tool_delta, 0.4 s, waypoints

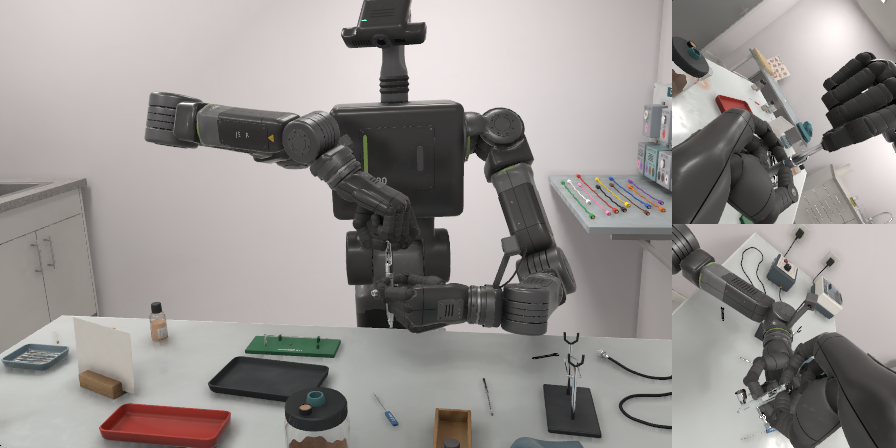R 74 283 930, 7 100 -3, 94 -7 -33, 1, tips 17 34 106, 20 56 108, 7 44 64, -10 42 57, -21 41 52. L 64 330 940, -71 -11 70, 70 -2 71, 0, tips 18 -35 106, 19 -55 108, 7 -45 63, -10 -43 56, -22 -42 51. Base. Camera 502, -1 24 97, 100 4 0

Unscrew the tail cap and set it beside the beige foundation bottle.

R503502500500504429499t501509496i501491495m500500499r500501499l500501499 L500501500t503480489i505521482m500500500r500501501l501500500 B500500500
